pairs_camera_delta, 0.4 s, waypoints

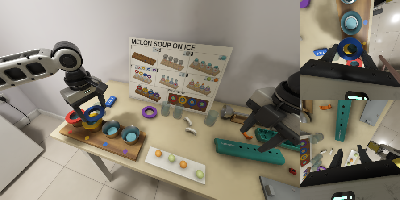R 270 97 308, 0 74 67, 25 65 -72, 46. L -209 43 444, 0 74 67, -60 54 -59, 73. Base. Head 10 42. Camera 442, 0 -74 -67

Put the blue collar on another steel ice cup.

R: position x=+1 y=+0 z=+0 rotation rx=-0.2 ry=+0.4 rz=+0.6 | L: position x=+48 y=+26 z=-17 rotation rx=+0.1 ry=+7.9 rz=+7.3 grip=-6 | base forward=+0 left=+0 turn_left=+0.0 | head pan=+0.6 tilt=-0.1
